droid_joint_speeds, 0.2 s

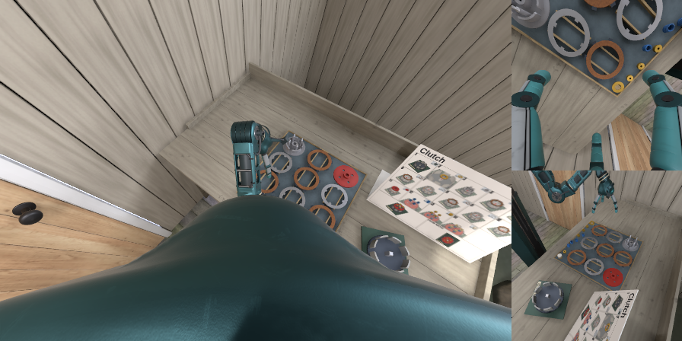R joints -6 15 116 -22 -96 -153, 483 0 184, 0 0 -100, -87 50 0, 148, tips 0 -84 153, 73 42 153, -73 42 153. Torso joints 779. Base. Head 1 63. Camera 98 0 834, 45 1 -89, 2 -100 0

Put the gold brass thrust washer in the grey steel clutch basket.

[0.02, -0.04, 0.09, 0.01, -0.03, -0.02, 0.00, 0.000, 0.000, 0.000, 0.000, 0.000, 0.000, 0.000, 0.000, 0.000, 0.000, 0.119, 0.003, 0.27, 0.00, 0.00]
